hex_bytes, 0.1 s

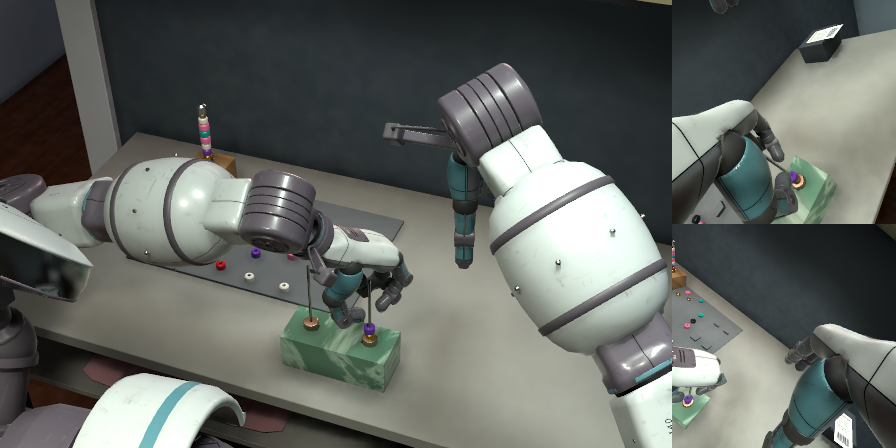R 151 765 992, 0 100 0, 26 0 96, 119, tips 21 -14 152, 30 130 154, 6 130 155. L 20 961 1032, 2 100 1, -82 2 -57, 7, tips 25 -39 133, 26 -78 135, 9 -54 87. Base. Camera 1071, -2 61 79, 100 3 0

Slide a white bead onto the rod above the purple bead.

8008008008008008000008008008008008008008008008007D27E9710800800800F047F480A80080080080080080180E800800800
